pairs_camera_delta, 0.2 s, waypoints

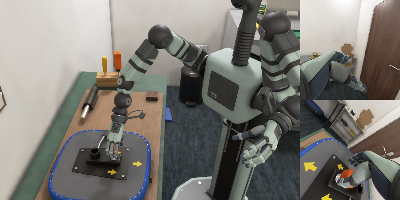R -128 201 1150, -4 82 57, -27 54 -80, 59, tips 12 3 104, 18 74 106, 3 75 105, -11 75 102. L 233 122 739, -89 41 21, 4 -37 93, 81, tips 13 10 103, 18 -89 104, 3 -89 105, -11 -90 102. Base. Camera 992, 2 -82 -58

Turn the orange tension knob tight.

R: position x=+15 y=-12 z=+18 rotation rx=+0.0 ry=+0.1 rz=+0.1 grip=-4 thumb thumb_x=+2 thumb_y=+3 thumb_z=+0 index index_x=+0 index_y=+0 index_z=+0 middle middle_x=+0 middle_y=-1 middle_z=+0 ring ring_x=+1 ring_y=+0 ring_z=+0 | L: position x=+1 y=+2 z=-2 rotation rx=+0.0 ry=+0.0 rz=+0.0 | base forward=+0 left=+0 turn_left=+0.0
